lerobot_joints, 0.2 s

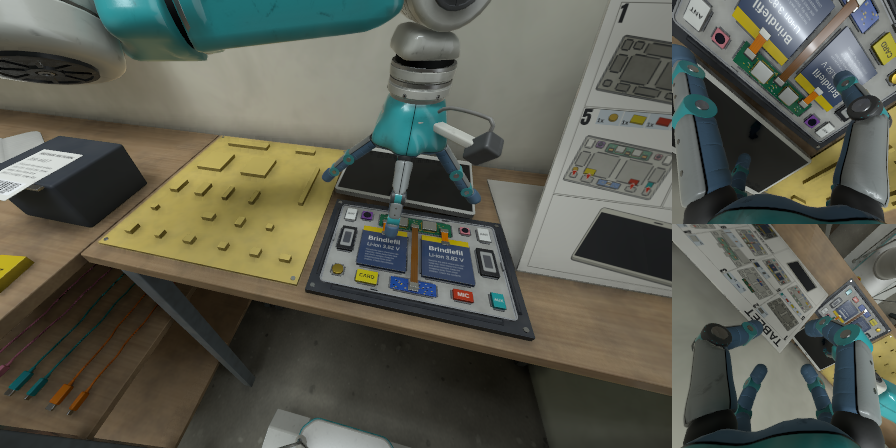R joints 117 52 -85 98 110 -102 -23, 442 -182 382, 10 -26 -96, 1 97 -26, 60, tips 0 -37 123, 36 0 123, 0 36 123, -36 0 123. L joints 63 12 -62 79 60 -94 70, 437 -1 42, 0 -1 -100, -100 2 0, 123, tips 0 68 123, 95 0 110, 0 -68 123, -96 0 108. Torso joints 429. Base. Head 13 46. Camera 156 18 259, 68 16 -72, 22 -97 0
{"right_j1.pos": 117.2, "right_j2.pos": 52.4, "right_j3.pos": -84.5, "right_j4.pos": 97.7, "right_j5.pos": 109.6, "right_j6.pos": -102.1, "right_j7.pos": -22.6, "right_grip.pos": 47, "right_thumb_x.pos": 0.0, "right_thumb_y.pos": -36.8, "right_thumb_z.pos": 123.0, "right_index_x.pos": 36.4, "right_index_y.pos": 0.0, "right_index_z.pos": 122.7, "right_middle_x.pos": 0.0, "right_middle_y.pos": 36.4, "right_middle_z.pos": 122.7, "right_ring_x.pos": -36.4, "right_ring_y.pos": 0.0, "right_ring_z.pos": 122.7, "left_j1.pos": 63.2, "left_j2.pos": 12.1, "left_j3.pos": -61.6, "left_j4.pos": 79.0, "left_j5.pos": 59.9, "left_j6.pos": -94.2, "left_j7.pos": 70.4, "left_grip.pos": 98, "left_thumb_x.pos": 0.0, "left_thumb_y.pos": 68.2, "left_thumb_z.pos": 123.1, "left_index_x.pos": 94.7, "left_index_y.pos": 0.0, "left_index_z.pos": 110.0, "left_middle_x.pos": 0.0, "left_middle_y.pos": -68.1, "left_middle_z.pos": 123.1, "left_ring_x.pos": -96.1, "left_ring_y.pos": 0.0, "left_ring_z.pos": 108.3, "t1.pos": 428.9, "forward.pos": 0.0, "left.pos": 0.0, "turn_left.pos": 0.0, "pan.pos": 13.0, "tilt.pos": 45.7}

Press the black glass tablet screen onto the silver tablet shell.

{"right_j1.pos": 117.2, "right_j2.pos": 52.4, "right_j3.pos": -84.5, "right_j4.pos": 97.7, "right_j5.pos": 109.6, "right_j6.pos": -102.1, "right_j7.pos": -22.6, "right_grip.pos": 47, "right_thumb_x.pos": 0.0, "right_thumb_y.pos": -36.4, "right_thumb_z.pos": 122.6, "right_index_x.pos": 36.8, "right_index_y.pos": 0.0, "right_index_z.pos": 122.8, "right_middle_x.pos": 0.0, "right_middle_y.pos": 36.8, "right_middle_z.pos": 122.8, "right_ring_x.pos": -36.8, "right_ring_y.pos": 0.0, "right_ring_z.pos": 122.8, "left_j1.pos": 64.0, "left_j2.pos": 11.6, "left_j3.pos": -61.5, "left_j4.pos": 76.8, "left_j5.pos": 59.7, "left_j6.pos": -93.6, "left_j7.pos": 68.8, "left_grip.pos": 98, "left_thumb_x.pos": 0.0, "left_thumb_y.pos": 68.4, "left_thumb_z.pos": 123.0, "left_index_x.pos": 96.7, "left_index_y.pos": 0.0, "left_index_z.pos": 107.9, "left_middle_x.pos": 0.0, "left_middle_y.pos": -68.6, "left_middle_z.pos": 123.0, "left_ring_x.pos": -96.2, "left_ring_y.pos": 0.0, "left_ring_z.pos": 108.2, "t1.pos": 428.9, "forward.pos": 0.0, "left.pos": 0.0, "turn_left.pos": 0.0, "pan.pos": 12.8, "tilt.pos": 45.6}
